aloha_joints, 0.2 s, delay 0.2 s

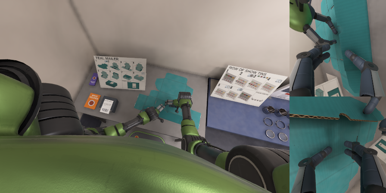R joints -7 3 69 -6 -73 -82, 451 -106 30, 0 57 -82, -1 82 57, 30, tips 0 -23 144, 12 24 147, -12 24 147. L joints -46 -12 89 -3 -68 18, 382 -44 78, 67 -38 -64, -56 31 -77, 37, tips 0 27 145, 12 -27 147, -12 -27 147. Torso joints 821. Base. Camera 83 15 1002, 38 9 -92, 24 -97 0
[-0.807, -0.217, 1.562, -0.050, -1.179, 0.310, 0.30, 0.000, 0.027, 0.145, 0.012, -0.027, 0.147, -0.012, -0.027, 0.147, -0.122, 0.057, 1.211, -0.100, -1.272, -1.429, 0.24, 0.000, -0.023, 0.144, 0.012, 0.024, 0.147, -0.012, 0.024, 0.147, 0.821, 0.000, 0.000, 0.000]

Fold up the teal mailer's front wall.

[-0.904, -0.353, 1.709, -0.067, -1.191, 0.385, 0.50, 0.000, 0.043, 0.145, 0.012, -0.038, 0.147, -0.012, -0.038, 0.147, -0.119, 0.063, 1.171, -0.095, -1.245, -1.433, 0.51, 0.000, -0.057, 0.147, 0.012, 0.024, 0.147, -0.012, 0.024, 0.147, 0.820, 0.000, 0.000, 0.000]
